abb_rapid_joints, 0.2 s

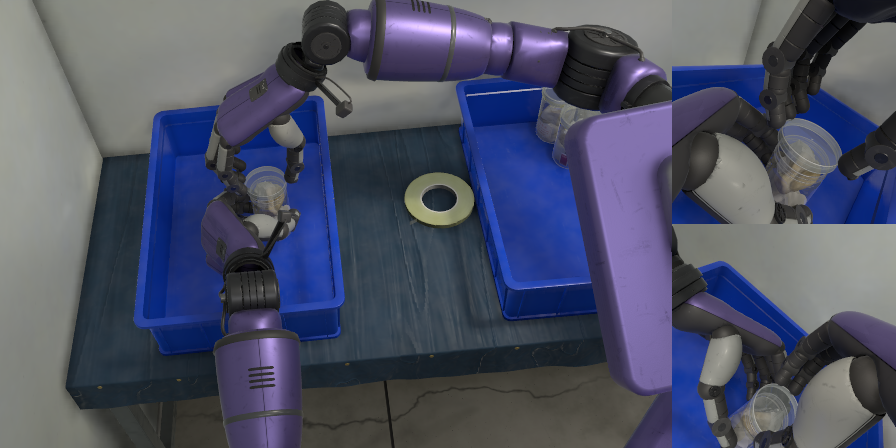R joints 86 26 -72 70 84 -64 -12, 958 -135 927, 0 0 -100, 61 79 0, 74, tips 27 29 218, 37 130 219, 7 130 220, -22 124 213, -49 128 191. L joints 48 6 -43 79 24 -43 78, 960 -139 827, 17 -82 -54, -98 -21 0, 67, tips 27 -33 218, 37 -126 219, 7 -127 219, -21 -122 213, -48 -125 191. Torso joints 381. Camera 157 472 2017, 44 -44 -78, -76 -65 -6
T_ROB_R: MoveAbsJ [86.1,26.0,-71.5,69.6,84.2,-63.8,-12.2], vmax, fine, tool0;
T_ROB_R: g_MoveTo 74.1;
T_ROB_R: Set_thumb [27.3,29.4,218.4];
T_ROB_R: Set_index [36.9,129.6,219.2];
T_ROB_R: Set_middle [6.9,129.8,219.6];
T_ROB_R: Set_ring [-21.6,123.5,212.8];
T_ROB_R: Set_little [-48.7,127.7,191.4];
T_ROB_L: MoveAbsJ [47.6,5.6,-43.0,78.9,23.7,-42.9,77.6], vmax, fine, tool0;
T_ROB_L: g_MoveTo 67.2;
T_ROB_L: Set_thumb [26.6,-33.1,217.5];
T_ROB_L: Set_index [36.9,-125.5,219.1];
T_ROB_L: Set_middle [6.8,-127.4,218.9];
T_ROB_L: Set_ring [-21.4,-121.9,212.6];
T_ROB_L: Set_little [-47.9,-125.3,191.4];
Set_torso [381.4];

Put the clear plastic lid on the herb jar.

T_ROB_R: MoveAbsJ [85.3,26.1,-71.5,69.5,83.9,-63.2,-12.5], vmax, fine, tool0;
T_ROB_R: g_MoveTo 59.5;
T_ROB_R: Set_thumb [27.6,38.4,217.6];
T_ROB_R: Set_index [36.6,125.3,218.6];
T_ROB_R: Set_middle [7.5,125.5,218.7];
T_ROB_R: Set_little [-48.6,127.6,191.3];
T_ROB_L: MoveAbsJ [47.6,5.7,-43.0,78.9,23.8,-42.9,77.6], vmax, fine, tool0;
T_ROB_L: g_MoveTo 52.8;
T_ROB_L: Set_thumb [26.3,-61.0,211.7];
T_ROB_L: Set_index [36.6,-111.9,216.1];
T_ROB_L: Set_middle [7.1,-117.7,216.2];
T_ROB_L: Set_ring [-20.9,-119.0,211.6];
T_ROB_L: Set_little [-47.9,-125.1,191.4];
